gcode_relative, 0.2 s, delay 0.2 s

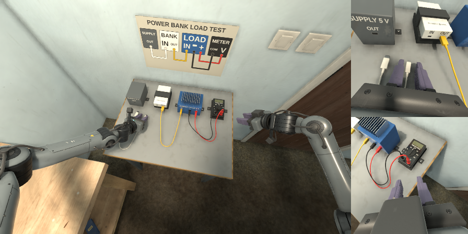R 566 -333 152, 51 36 -78, 57 -82 -1, 36. L 632 189 35, 73 -29 -62, -37 -93 0, 28. Base. Head 0 62. Camera 224 0 809, 47 0 -88, 0 -100 0

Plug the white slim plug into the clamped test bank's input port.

T2 G91 G1 X1.5 Y0.5 Z-2.4
